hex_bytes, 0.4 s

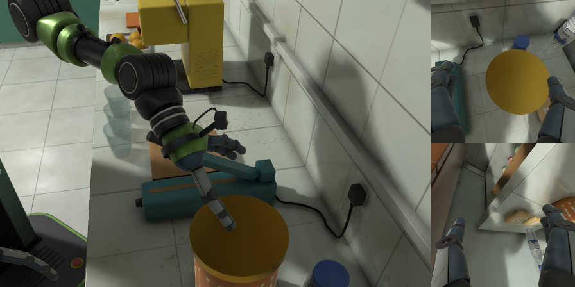R -337 637 327, 47 83 -29, 63 -8 77, 126, tips 0 -75 146, 12 74 147, -12 74 147. L 37 487 465, 68 73 -8, -11 0 -99, 126, tips 0 86 139, 12 -84 140, -12 -84 140. Camera 1580, 1 65 76, 100 -1 0

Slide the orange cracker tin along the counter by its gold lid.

7F183680F7D37287E900080080080080080080080080080087FA0F8838428727E0000800800800800800800800800800
